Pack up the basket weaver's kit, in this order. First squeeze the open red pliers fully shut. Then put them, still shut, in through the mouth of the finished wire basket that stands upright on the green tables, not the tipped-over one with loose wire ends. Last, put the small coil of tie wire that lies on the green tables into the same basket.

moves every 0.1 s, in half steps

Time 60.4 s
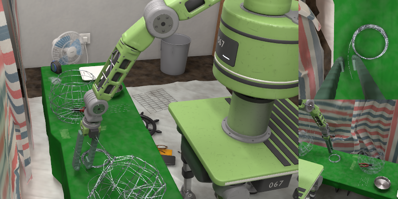C530 R449769564482598508589513544025e518608564

hold
R497500501
R499500502499500502475
hold
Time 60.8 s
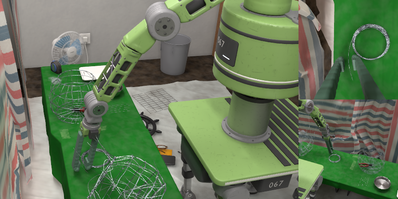C530 R448770564481598508589514544025e518609565

hold
hold
hold
hold
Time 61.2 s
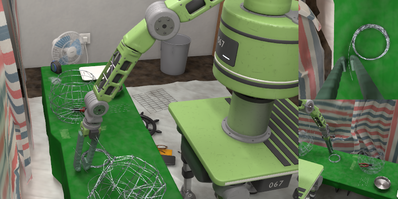C530 R448770564481598508589514544008e518609565

hold
hold
hold
hold
